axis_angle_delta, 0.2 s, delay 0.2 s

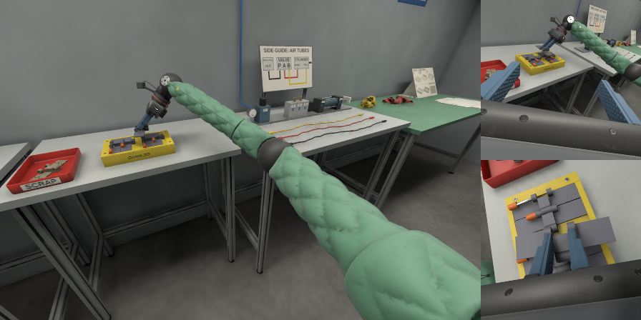R 991 123 956, -2 69 -72, 100 3 0, 20. L 512 381 1104, 81 -58 -7, -59 -81 -1, 110. Base. Camera 147 -24 1231, 82 -27 -50, -31 -95 1

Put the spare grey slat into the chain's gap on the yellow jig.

right position: -1.7 2.1 -1.8; rotation: 0.05 -0.02 1.00 7.5; gripper: 0.0
left position: 0.0 0.0 0.0; rotation: 0.90 -0.44 -0.05 0.1
base: 0.0 0.0 0.0
